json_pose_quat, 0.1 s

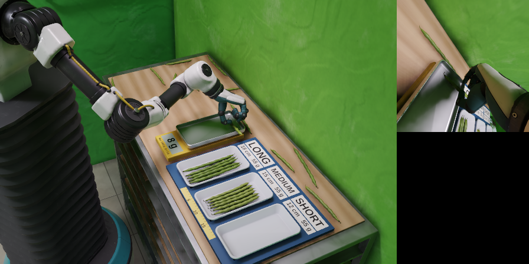R 359 -614 65, -24 -33 -91, 79 -61 0, 8, tips 17 30 106, 18 64 108, 6 43 73, -10 40 65, -22 40 58. Base. Camera -656 -1059 966, 66 38 -65, 50 -86 0
{"arm": {"position": [0.359, -0.614, 0.065], "rotation": [0.094, 0.877, 0.432, -0.186], "gripper": 0.008, "thumb": [0.017, 0.030, 0.106], "index": [0.018, 0.064, 0.108], "middle": [0.006, 0.043, 0.073], "ring": [-0.010, 0.040, 0.065], "little": [-0.022, 0.040, 0.058]}, "base": [0.000, 0.000, 0.000]}

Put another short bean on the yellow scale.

{"arm": {"position": [0.393, -0.591, 0.078], "rotation": [0.113, 0.828, 0.522, -0.174], "gripper": 0.009, "thumb": [0.017, 0.030, 0.107], "index": [0.018, 0.063, 0.108], "ring": [-0.010, 0.040, 0.066], "little": [-0.021, 0.039, 0.060]}}
